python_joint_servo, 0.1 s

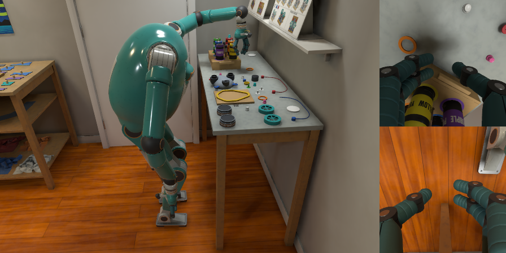R joints 8 35 -61 65 4 -28 -25, 41 -310 314, -1 -1 -100, -1 100 -1, 30, tips 0 -24 145, 12 23 147, -12 23 147. L joints 85 85 -47 101 95 -98 68, 498 356 954, 2 1 -100, -87 -49 -3, 25, tips 0 22 145, 12 -20 146, -12 -20 147. Torso joints 412. Base. Camera 140 -1322 1435, 1 86 -51, 100 -4 -4
right.servo_j([0.134, 0.617, -1.069, 1.126, 0.073, -0.486, -0.438])
right.gripper.move(0.030)
right.move_thumb(0.000, -0.024, 0.145)
right.move_index(0.012, 0.023, 0.147)
right.move_middle(-0.012, 0.023, 0.147)
left.servo_j([1.477, 1.480, -0.825, 1.764, 1.653, -1.718, 1.181])
left.gripper.move(0.025)
left.move_thumb(0.000, 0.022, 0.145)
left.move_index(0.012, -0.020, 0.146)
left.move_middle(-0.012, -0.020, 0.147)
torso.move(0.412)
base.move(0.000, 0.000, 0.000)

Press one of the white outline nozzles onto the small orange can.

right.gripper.move(0.029)
right.move_thumb(0.000, -0.024, 0.146)
left.servo_j([1.454, 1.393, -0.850, 1.822, 1.600, -1.678, 1.296])
left.move_thumb(0.000, 0.021, 0.145)
left.move_index(0.012, -0.020, 0.147)
